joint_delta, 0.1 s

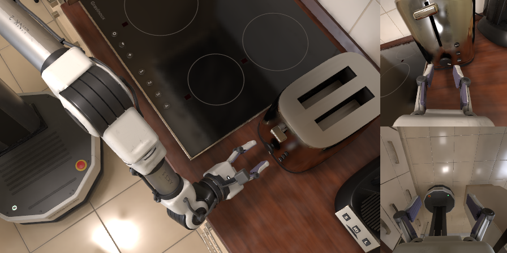R joints 120 -17 68 10 -51 8, 661 -97 99, 0 0 -100, 0 -100 0, 96. L joints 99 12 63 -85 -72 -57, 630 572 64, -9 94 -32, 95 -2 -31, 44. Torso joints 732. Camera 737 317 993, -26 17 -95, 57 82 0

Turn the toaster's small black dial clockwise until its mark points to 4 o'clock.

L534463557524482526536
